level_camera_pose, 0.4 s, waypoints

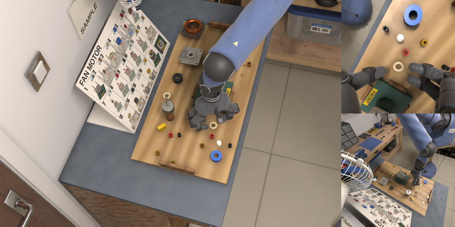R 22 1289 688, 1 100 0, -98 1 -21, 46, tips 0 -38 163, 15 31 160, -15 31 160. Base. Camera 1330, -9 87 49, 100 10 0
R506822422501600500402501479046t500500500i500500500m500500500 B500500500

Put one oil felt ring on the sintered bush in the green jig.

R505823422501600500402501479042t500504496i500498500m500499500
